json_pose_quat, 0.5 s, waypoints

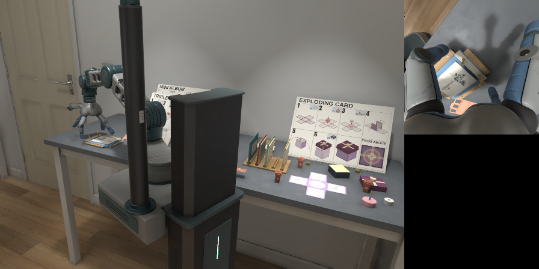R 730 -71 48, 0 0 -100, 39 -92 0, 132, tips 0 -75 158, 124 0 138, 0 75 158, -124 0 138. Base. Camera -678 553 557, 66 -68 -33, -71 -70 3
{"arm": {"position": [0.730, -0.071, 0.048], "rotation": [0.002, -0.980, -0.199, 0.000], "gripper": 0.132, "thumb": [0.000, -0.075, 0.158], "index": [0.124, 0.000, 0.138], "middle": [0.000, 0.075, 0.158], "ring": [-0.124, 0.000, 0.138]}, "base": [0.000, 0.000, 0.000]}

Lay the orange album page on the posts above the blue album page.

{"arm": {"position": [0.730, -0.071, 0.092], "middle": [0.000, 0.076, 0.158], "ring": [-0.123, 0.000, 0.139]}}
